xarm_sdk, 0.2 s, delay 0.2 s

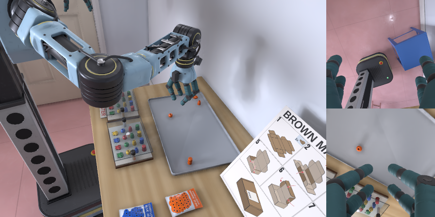R 452 -370 157, 0 0 -100, 36 -93 0, 22, tips 19 -19 131, 19 19 131, -19 19 131, -19 -19 131. L 277 478 247, 0 0 -100, 92 -38 0, 112, tips 19 66 131, 19 -66 131, -19 -66 131, -19 66 131. Base. Camera 99 -921 660, 34 68 -65, 90 -45 1
right.set_servo_cartesian([452.5, -370.1, 157.4, -180.0, -0.2, 21.3])
right.set_gripper_position(164)
right.move_thumb(18.6, -18.9, 131.0)
right.move_index(18.6, 18.8, 131.1)
right.move_middle(-18.6, 19.1, 131.2)
right.move_ring(-18.6, -19.3, 130.9)
left.set_servo_cartesian([276.5, 478.0, 246.8, -179.8, -0.1, 67.7])
left.set_gripper_position(850)
left.move_thumb(18.5, 66.1, 131.0)
left.move_index(18.6, -66.1, 131.1)
left.move_middle(-18.6, -66.1, 131.1)
left.move_ring(-18.6, 66.1, 131.0)
base.move(0.0, 0.0, 0.0)

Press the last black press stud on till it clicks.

finish()
